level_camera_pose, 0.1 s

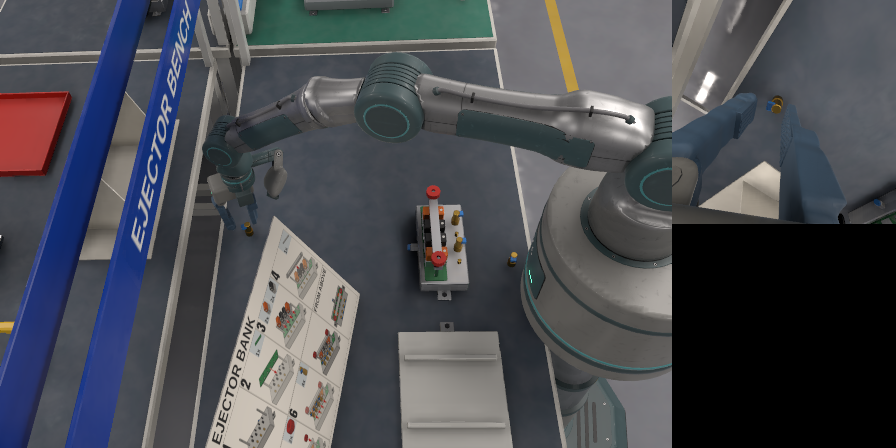R -260 1166 809, 0 100 0, 94 0 35, 35. Base. Camera 1227, -5 83 56, 100 6 0
R435791452500600500594500535035 B500500500

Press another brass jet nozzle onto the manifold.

R435796452500600500594500535035
